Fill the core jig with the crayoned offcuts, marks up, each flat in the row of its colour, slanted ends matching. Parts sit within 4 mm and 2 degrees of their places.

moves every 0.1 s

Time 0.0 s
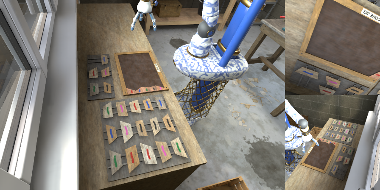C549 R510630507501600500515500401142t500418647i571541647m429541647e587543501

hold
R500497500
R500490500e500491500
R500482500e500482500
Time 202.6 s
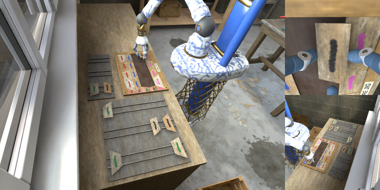C549 R514688509511598481596485475061t500468647i527516646m455526647e560571549

R494505499
R497505500
R499504500
hold
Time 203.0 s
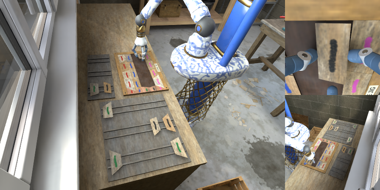C549 R513690509511598481596485475061t500468647i527516646m455526647e558573550

hold
hold
Rt500497500i504502500m508496500
Rt500496500i507504500
Rt500495500i509505500
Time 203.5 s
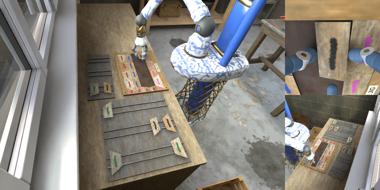C549 R513690509510598481596485475061t500466647i530518646m460523647e558573550

Rt500498500i503501500m503498500
Ri498499501
Rt500501500
Ri497498501
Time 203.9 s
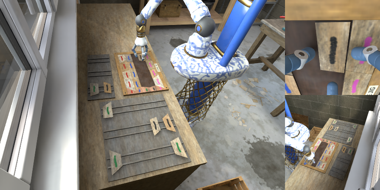C549 R513690509510598481596485475062t500464647i532519646m463522647e558573549

hold
hold
hold
R500502498507500501500
R500503497514499502500
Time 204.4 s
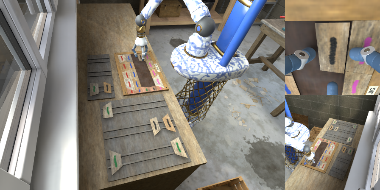C549 R513691509510598484596486475060t500464647i531518647m463522647e557572548

R501503496517499503500
R503502498516499503500
R504501501511500501500
R504501503505500500500
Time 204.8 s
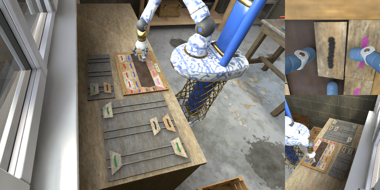C549 R514692509508600506596494474060t500464647i531518647m463522647e549565534

R504501504501500500500
R504501504
R501501504m502502500
R498501505
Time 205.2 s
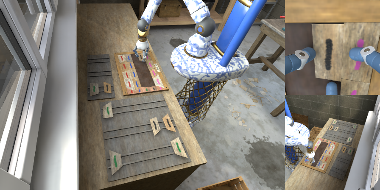C549 R515692510508599506596494474060t500464647i531518647m462521646e550564534

Rm503503501
hold
R502501499m503499501
R503501497m503498500
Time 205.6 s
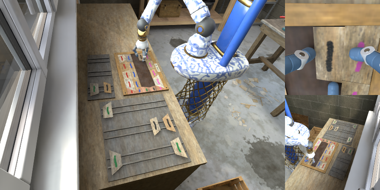C549 R514692511508599506596494474060t500464647i531518647m463523647e550564535

R501501497m502497500
R497500498m499498500
Rm496499500
Rm494501500
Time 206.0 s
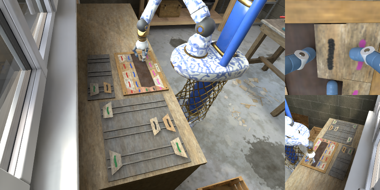C549 R514692510508599507596494474059t500464647i531518647m464520647e549564534

Rm494502500
Rm495504500
Rm497504500
Rm500504500
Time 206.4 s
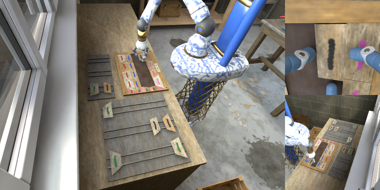C549 R514692510508599506596494474062t500464647i531518647m459523647e549564534

R500499500m504503500
R500495500m507500500
R500490499m505497500
R501486494m501497500
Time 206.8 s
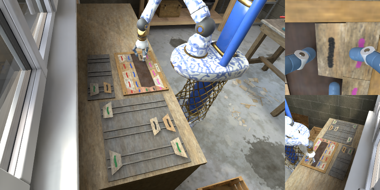C549 R514690510508599506596494474060t500464647i531518647m465524647e551563534

R502484486m498498500
R504484473m498499500
R506487461499500501500e496491484
R508493450
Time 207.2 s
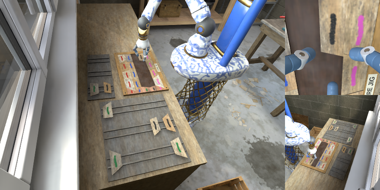C549 R515684500507600506596495474060t500464647i531518647m463522647e551559529

R509497443
R509500440499501500500
R509500440498501501500
R510500441
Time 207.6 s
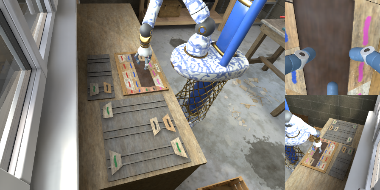C549 R517683476506600506596496473060t500464647i531518647m463522647e543558515

R510499440e484506465
R509500439499500501500e484508464
R509500440498501501500
R510500440
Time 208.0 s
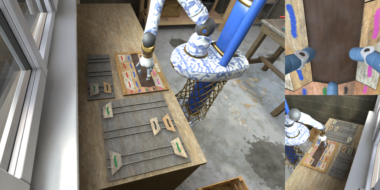C549 R520683450505600505596497472060t500464647i531518647m463522647e536561500

R509499441498500501500
R509499440
R509499440499500501500
R510500441499501501500
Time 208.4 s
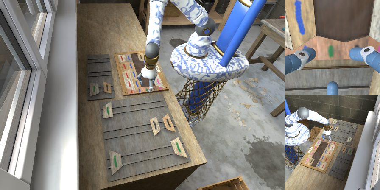C549 R523683426504600504596497472060t500464647i531518647m463522647e531565482

R509500440498501501500e497517460
R509500440e498519461
R509500441498500501500e502519459
R510499441e505519458
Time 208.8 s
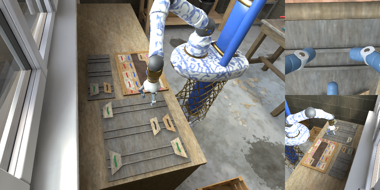C549 R525683401503600502596498471060t500464647i531518647m463522647e530573465

R510500441498500502500e508520458
R509502440e510524457
R509504441499501502500
R508507447
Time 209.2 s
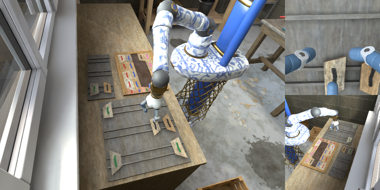C549 R528684376501600502596499471060t500464647i531518647m463522647e533583446

R507508456498500501500
R504507468498500501500
R502505479
R501503490
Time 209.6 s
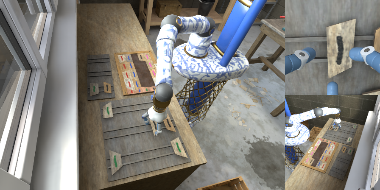C549 R530687361501600501596500471060t500464647i531518647m463522647e538592435

hold
R499500500
hold
hold
hold
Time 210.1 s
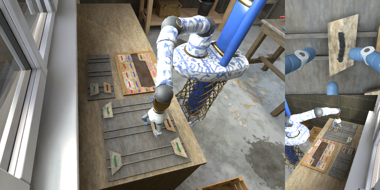C549 R530687360500600500596500471060t500464647i531518647m463522647e539592434

R503499502
R507498503
R508499503
R507501503
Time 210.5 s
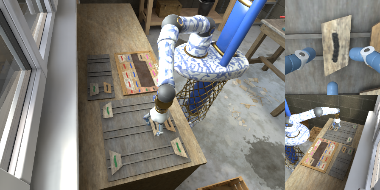C549 R532687361500600500596500471060t500464647i531518647m463522647e539591435

R505502502
hold
hold
hold
R500502500501500500500
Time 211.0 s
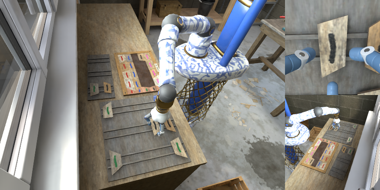C549 R533687361500600500596500471060t500464647i531518647m463522647e539590435

R500504500
R500505500
R499505500
R500506500
